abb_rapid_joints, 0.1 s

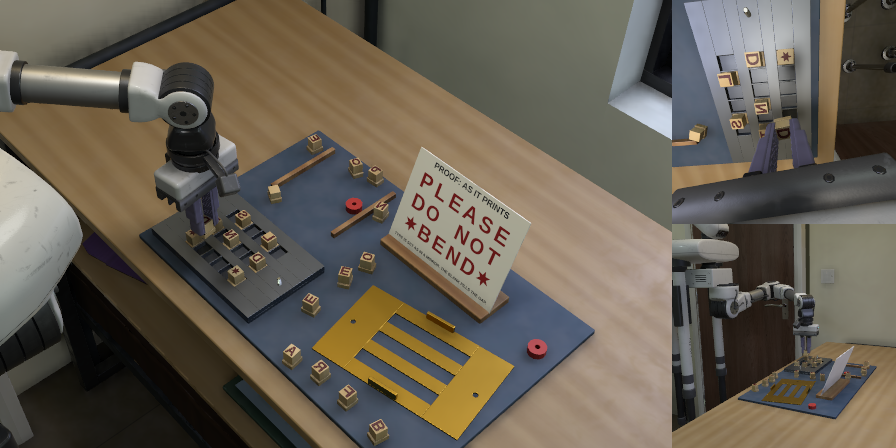R joints -76 99 91 130 84 84 40, 603 71 75, 0 0 -100, -100 6 0, 16. Torso joints 598. Base. Camera -46 -636 1036, 56 41 -72, 59 -81 0
MoveAbsJ [-76.0,99.0,90.9,129.6,83.6,83.5,40.3], vmax, fine, tool0;
g_MoveTo 15.8;
Set_torso [598.4];
Set_base [0.0,0.0,0.0];

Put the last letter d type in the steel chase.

MoveAbsJ [-76.7,98.4,91.8,131.0,84.8,83.5,47.7], vmax, fine, tool0;
g_MoveTo 0.0;
Set_base [0.2,0.0,0.0];
